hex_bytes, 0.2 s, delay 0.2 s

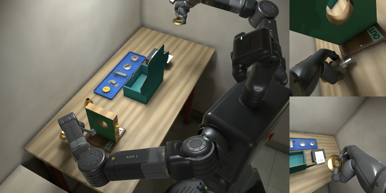R 177 749 1207, 0 100 0, -30 0 95, 22, tips 18 21 107, 17 71 108, 7 45 63, -10 43 56, -22 41 51. L -332 1093 723, -29 94 -18, -19 -24 -95, 44, tips 14 -17 124, 26 -75 125, 8 -76 125, -9 -40 59, -21 -41 54. Base. Camera 1939, 0 74 68, 100 0 0

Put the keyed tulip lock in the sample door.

800800800800800800ED48008008008008008008008008008008008008008008007F980E7F5800800800B288008008007FA7F480C8008008007F57F87EF7F37FE7F3800800800
